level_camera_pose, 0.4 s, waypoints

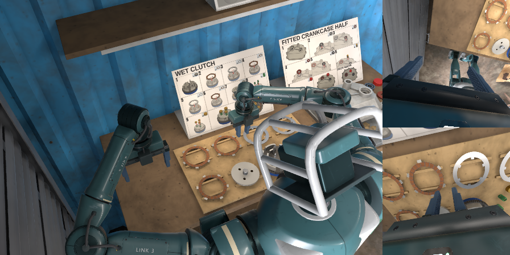R 146 1030 935, 1 100 0, 90 0 43, 28. L -170 789 587, 1 100 1, 92 -1 39, 110. Base. Camera 1126, -4 73 69, 100 6 0
R537758484501600500590500543028 L457697397501600501592499539110 B500500500

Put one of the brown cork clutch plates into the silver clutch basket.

R532768488500600500590499543028
